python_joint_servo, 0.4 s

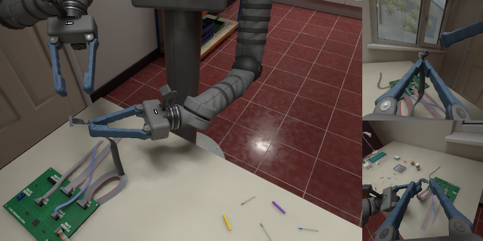R joints 44 50 -51 139 49 -91 -99, 540 -140 273, 82 27 -50, 31 -95 0, 38. L joints 14 4 -25 93 104 -41 113, 578 -100 193, 48 -86 14, -87 -49 0, 0. Camera 913 159 593, -69 -13 -71, -17 98 -1
right.servo_j([0.773, 0.866, -0.889, 2.433, 0.862, -1.583, -1.719])
right.gripper.move(0.038)
left.servo_j([0.250, 0.066, -0.430, 1.616, 1.823, -0.712, 1.976])
left.gripper.move(0.000)

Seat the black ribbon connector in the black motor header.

right.servo_j([0.885, 0.763, -0.857, 2.351, 1.200, -1.874, -1.392])
left.servo_j([0.255, 0.058, -0.413, 1.620, 1.796, -0.734, 1.814])
